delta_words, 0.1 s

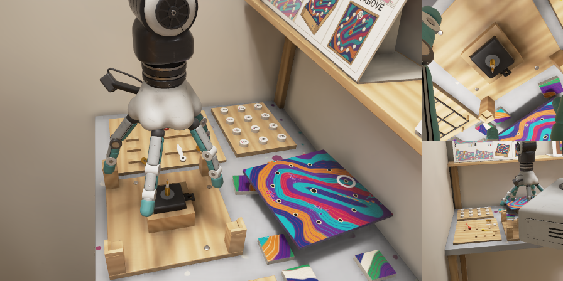R -53 378 449, 0 100 0, 98 0 19, 158, tips 0 -90 147, 112 -36 129, 53 73 147, -53 73 147, -112 -36 130. Base. Camera 510, 3 59 80, 100 -5 0

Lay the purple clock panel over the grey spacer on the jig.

R right 2 tipnear 1 ccw 3 tipright 1 close 6t500511500i500500500m497495500r503495500l499500499 B500500500
